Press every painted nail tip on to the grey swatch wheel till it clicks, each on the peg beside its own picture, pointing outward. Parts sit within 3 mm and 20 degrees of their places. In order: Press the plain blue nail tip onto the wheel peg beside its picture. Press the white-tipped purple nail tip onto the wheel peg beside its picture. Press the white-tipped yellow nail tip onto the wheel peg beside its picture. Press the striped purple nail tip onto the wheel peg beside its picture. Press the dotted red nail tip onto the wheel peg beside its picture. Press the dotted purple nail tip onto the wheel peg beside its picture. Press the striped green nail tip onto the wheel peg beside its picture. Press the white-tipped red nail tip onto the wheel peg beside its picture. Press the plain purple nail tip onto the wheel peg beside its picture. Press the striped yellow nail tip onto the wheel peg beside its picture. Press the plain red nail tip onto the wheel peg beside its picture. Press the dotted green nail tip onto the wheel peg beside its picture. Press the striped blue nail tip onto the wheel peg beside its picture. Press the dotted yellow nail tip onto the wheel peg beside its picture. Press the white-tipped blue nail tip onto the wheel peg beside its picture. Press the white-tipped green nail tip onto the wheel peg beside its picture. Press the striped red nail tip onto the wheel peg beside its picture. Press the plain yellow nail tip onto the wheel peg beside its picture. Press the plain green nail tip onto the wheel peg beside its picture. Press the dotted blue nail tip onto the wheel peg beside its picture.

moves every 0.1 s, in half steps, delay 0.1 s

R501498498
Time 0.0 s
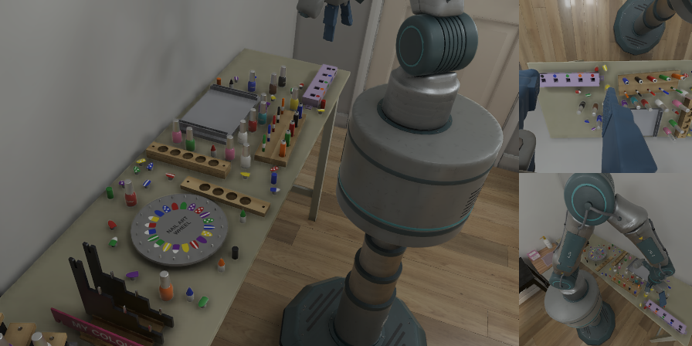C540 R559650593500600500437500422090e580514533

R501500498
R500510496e499514502
R500524496e498530499
R500540496e499544502
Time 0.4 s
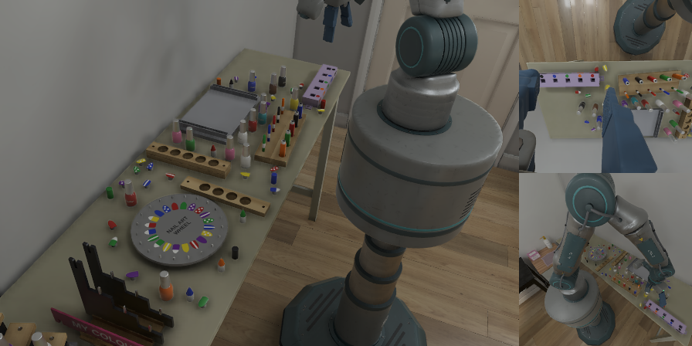C540 R559652593500600500437500422090e580515534

R501548498e498550505
R501554498e496552509
R501550498e498550505
R500546496e498548504
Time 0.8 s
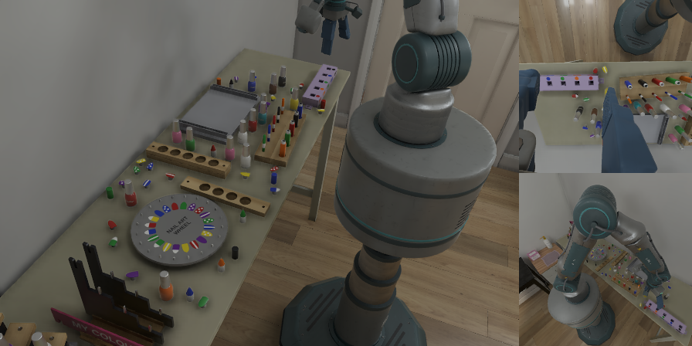C540 R559663593500600500437500422090e580524534

R500542496e499546502
R500540496e499546502
R501540498e499546502
R501542498e499546502
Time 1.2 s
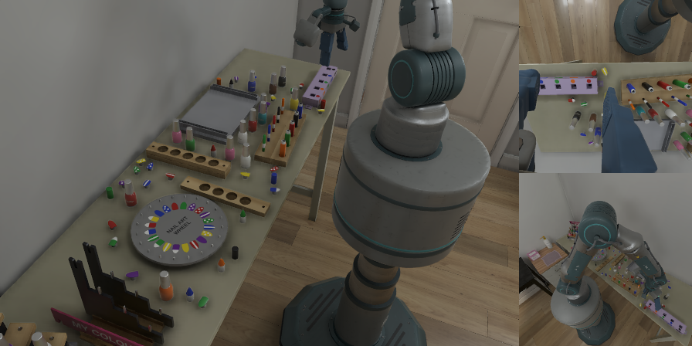C540 R559672593500600500437500422090e580534534

R501542498e499546502
R501542498e499546502
R499540497e499546502
R500536496e501544498
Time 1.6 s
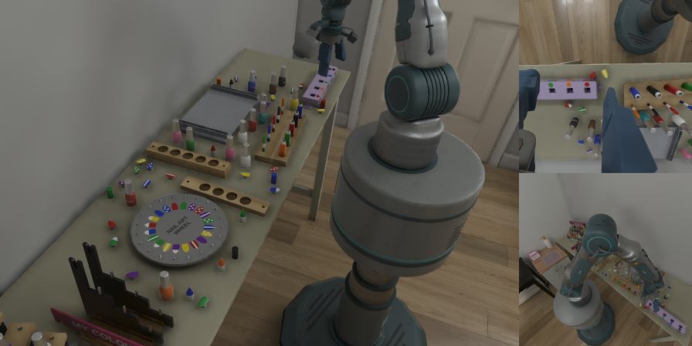C540 R559681593500600500437500422090e580543535

R500528496e502538492
R501514498e502524496
hold
hold
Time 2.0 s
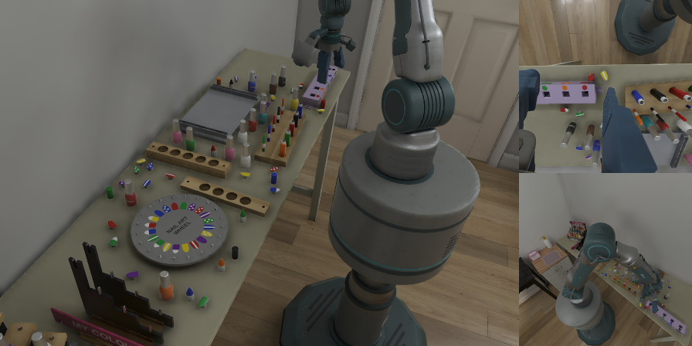C540 R559686593500600500437500422090e580550533

hold
hold
R496498498
R477494516
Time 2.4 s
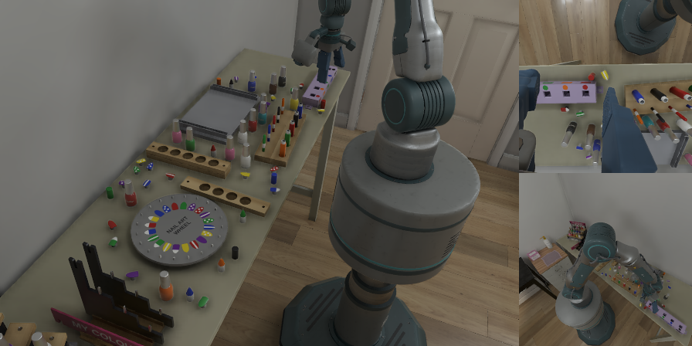C540 R559686593500600500437500422090e580550533

R453490536499500502460
R430496556497500501460
R420506565497498503460
R414514568497498503460
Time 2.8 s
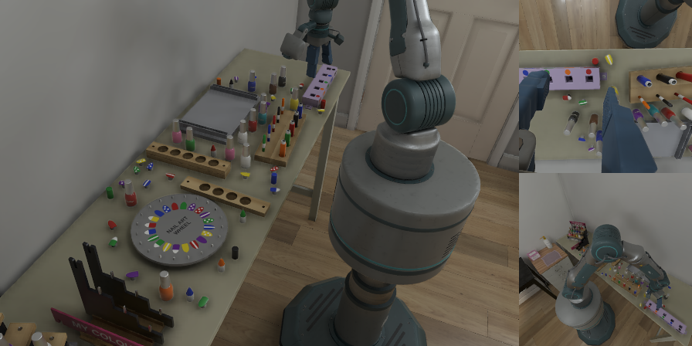C540 R548686602499600499437498422069e576554538

R414514568498500504478
R414518568
R416522569499500502500
R416526569498498504500
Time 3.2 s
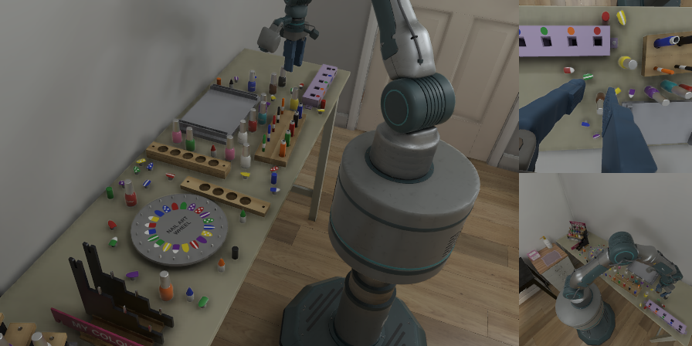C540 R530690616498600496438496422034e567565549

R416530569
R419536566500498504500
R421542563498500504500
R424550560
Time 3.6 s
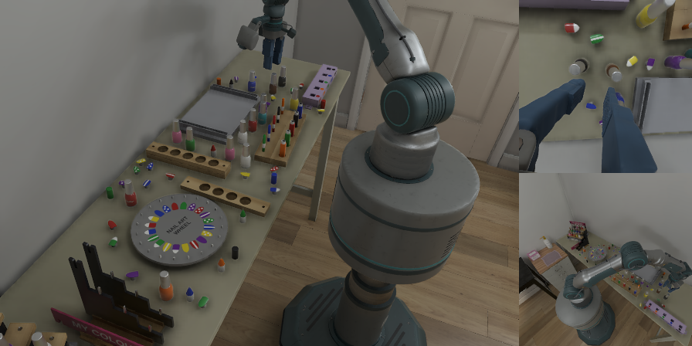C540 R513697631497600494439493421034e557583560

R431556554501500503500
R449550540501498503500
R469536525
R486518511501500503500
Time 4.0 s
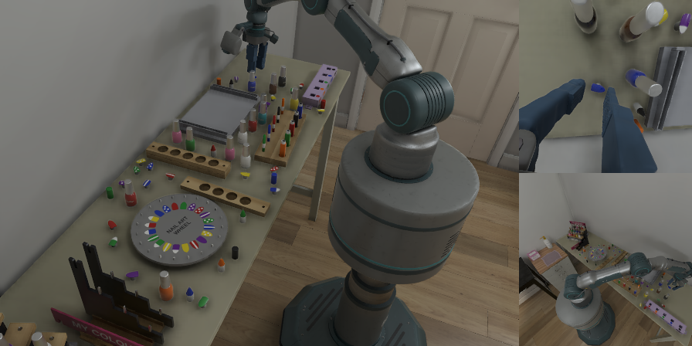C540 R501707641496600493439491421034e549606568

hold
hold
hold
hold
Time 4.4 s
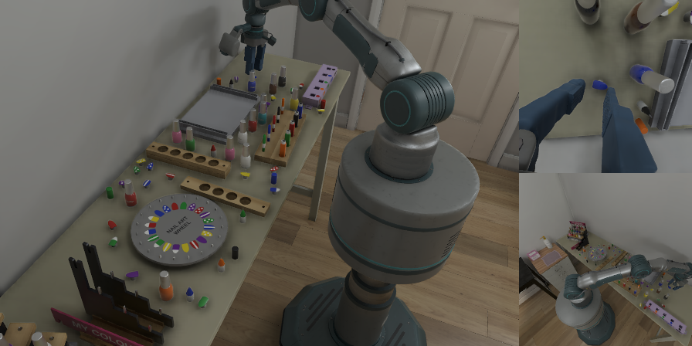C540 R499709642495600493439491421034e548611569

hold
R502496496
R502494496
hold
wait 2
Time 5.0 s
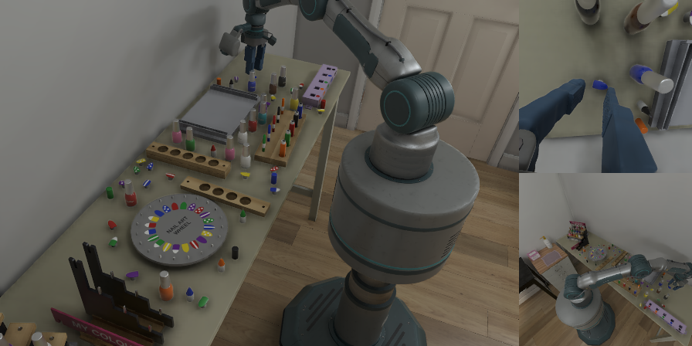C540 R500709642495600493439491421034e548611569

R501506487500498500500
R503514479500496500500
R502526481502496501500
R501528489
R500522496
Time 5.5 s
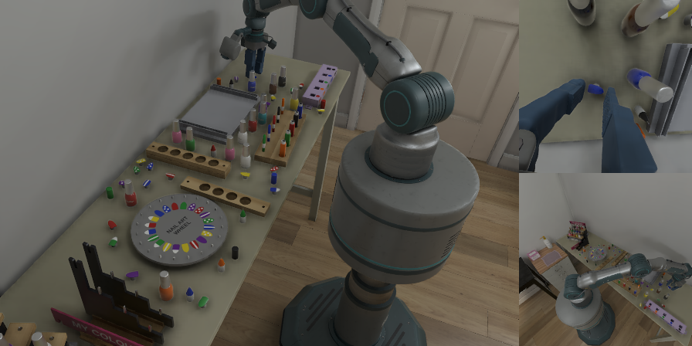C540 R500712640495600493441491420034e548609569

R499506497
hold
hold
hold
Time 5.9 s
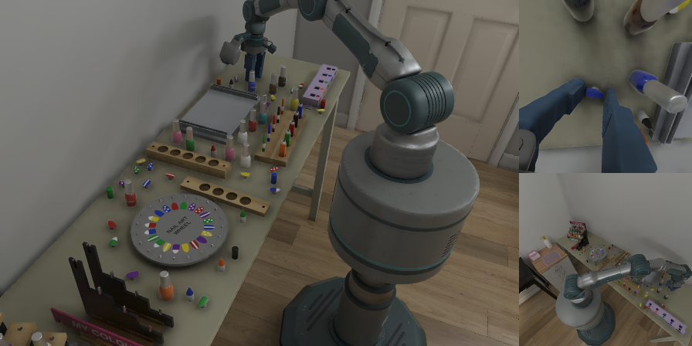C540 R500715639495600493441491420034e548611569

hold
R502502496
R500506496
R500510496
R499508497
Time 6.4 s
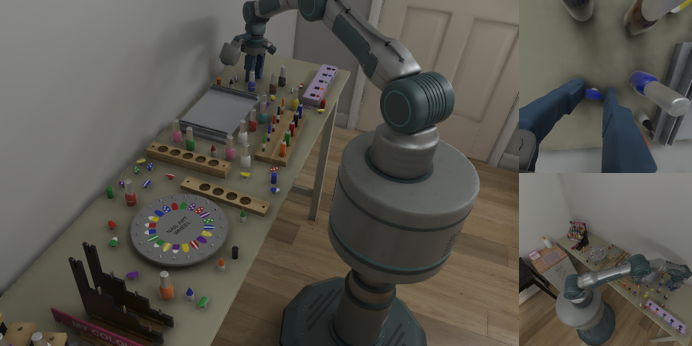C540 R500716639495600493441491420034e548611569

R502496496
hold
hold
hold
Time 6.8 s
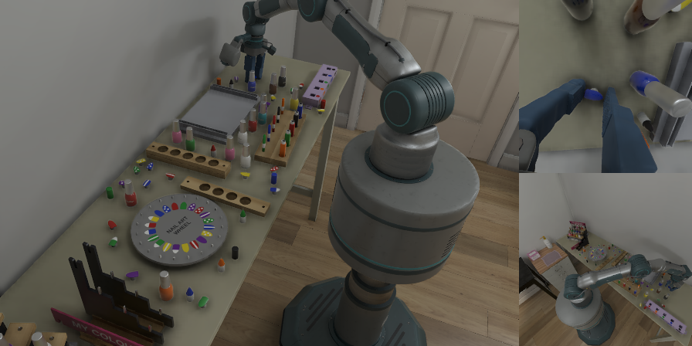C540 R500716639495600493441491420034e547611569

hold
hold
R501490503
R502484505498500499466
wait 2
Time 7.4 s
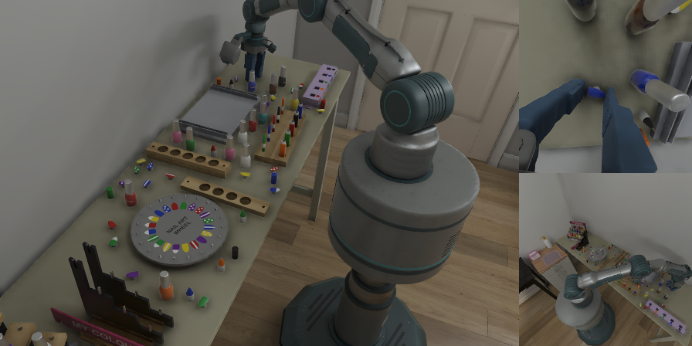C540 R500715640495600493441491420033e548612569

hold
hold
hold
R500456491
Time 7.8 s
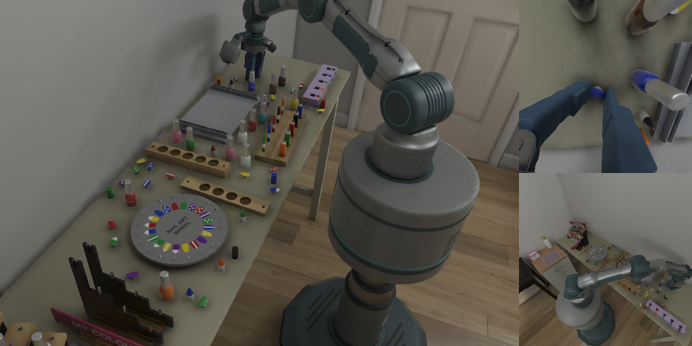C540 R500715640495600492441491420025e548612569

R499418484503504499500
R495390473503506499500
R493398457500508500500
R485422436498514499500
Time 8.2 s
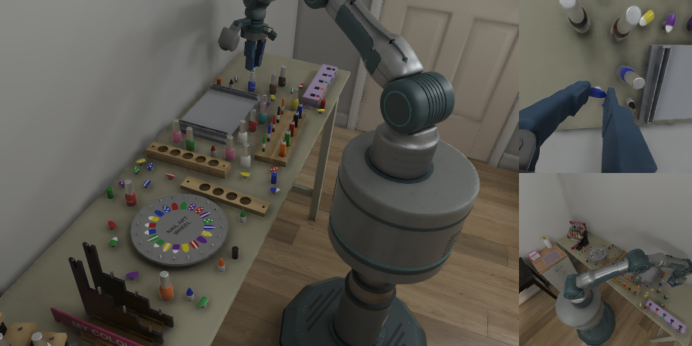C540 R499699637495600494438492422025e548601566

R479452411499520497500
R474480393499524497500
R473492386501526498500
R473500386500528500500
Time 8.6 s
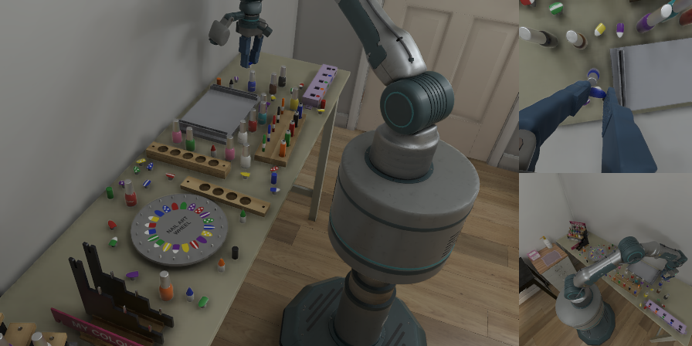C540 R495691619495600495427493432025e548584555

R473502386500528500500
R471504386500528500500
R468504387501528498500
R468504387500526500500
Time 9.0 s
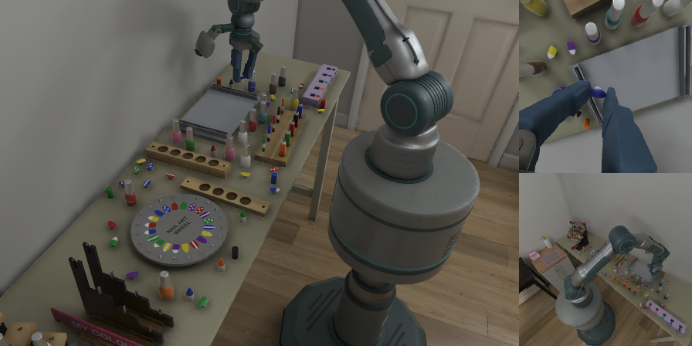C540 R489692595494600497415493448025e545572543

R468504388498526499500
R468504388498528499500
R465504389500528500500
R465504389500528500500
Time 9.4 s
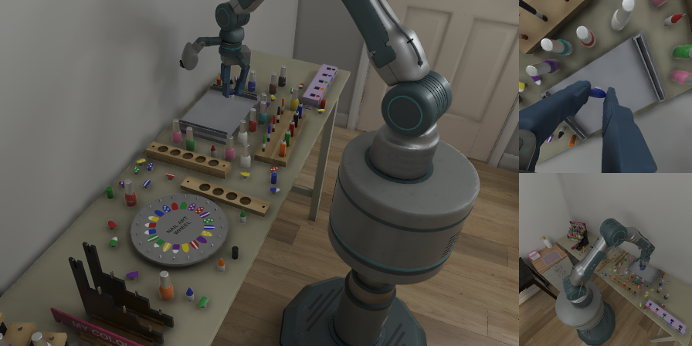C540 R481694570495600498405494468025e540565528

R464502391500528500500
R464504391500528500500
R462504390499526502500
R461504392499526502500
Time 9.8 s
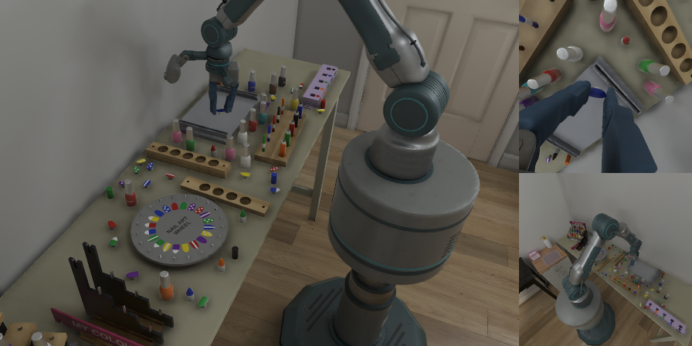C540 R474695550495600500401495485025e537563519

R461504394499528502500
R461504394500528500500
R461504394500528500500
R458504395499528502500
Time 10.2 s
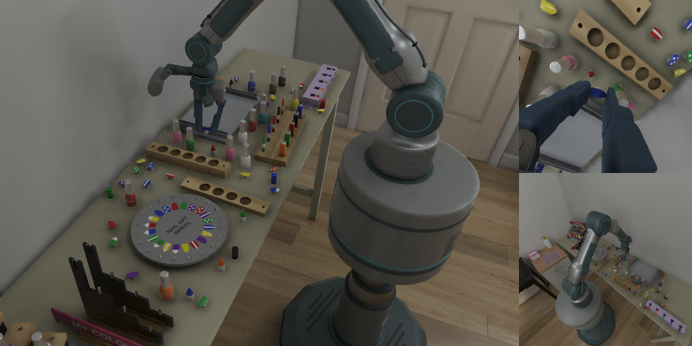C540 R465696528495600501400494505025e532563508

R458504395499528502500
R455502396499528502500
R455502396501528503500
R454504398501528503500
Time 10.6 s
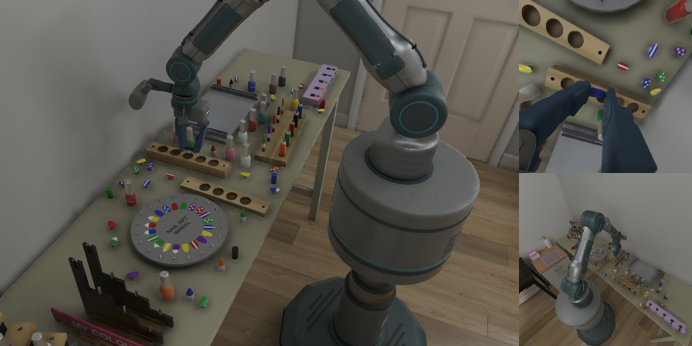C540 R456697506494600502403494525025e527565496

R454504398499526502500
R454504400499526502500
R452504399499528502500
R452506399500528504500
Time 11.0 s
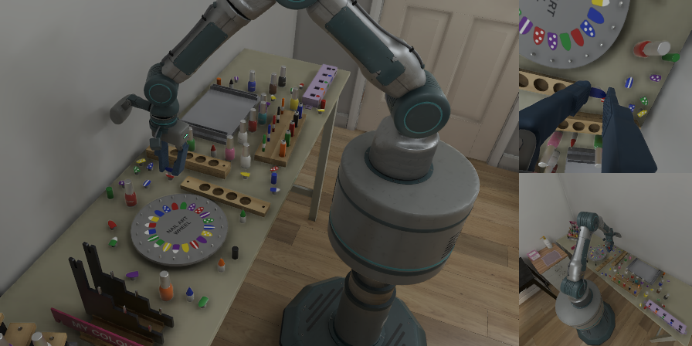C540 R446699485494600504410493543025e521570485

R456506405500526504500
R465508427499520502500
R477508454499512502500
R489506480499506502500
